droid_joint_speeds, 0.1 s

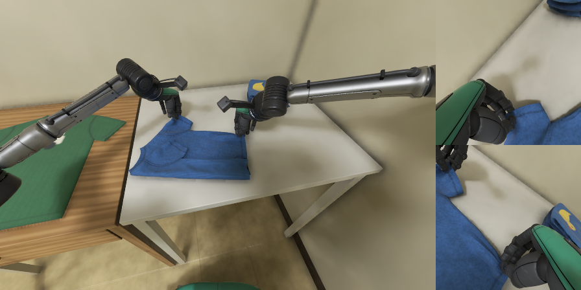R joints 122 36 -121 105 64 -47 75, 583 -74 29, -2 7 -100, 99 15 -1, 0, tips 16 45 122, 21 57 125, 4 55 124, -13 52 122, -27 53 110. L joints 77 39 -60 87 52 -69 35, 661 149 39, -2 -6 -100, -99 15 1, 0, tips 17 -45 121, 21 -59 125, 4 -55 124, -12 -54 122, -28 -55 109. Torso joints 166. Base. Head 0 34. Camera 186 0 406, 68 0 -74, 0 -100 0

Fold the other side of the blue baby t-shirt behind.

[0.00, 0.08, 0.00, 0.14, -0.26, 0.02, 0.20, 1.00, 0.000, 0.000, 0.000, 0.000, 0.000, 0.000, 0.000, 0.000, 0.000, 0.000, 0.000, 0.000, 0.000, 0.000, 0.000, -0.02, 0.10, 0.05, 0.20, 0.01, -0.03, 0.08, 1.00, 0.000, 0.000, 0.000, 0.000, 0.000, 0.000, 0.000, 0.000, 0.000, 0.000, 0.000, 0.000, 0.000, 0.000, 0.000, 0.000, 0.000, 0.000, 0.00, 0.00, 0.00]
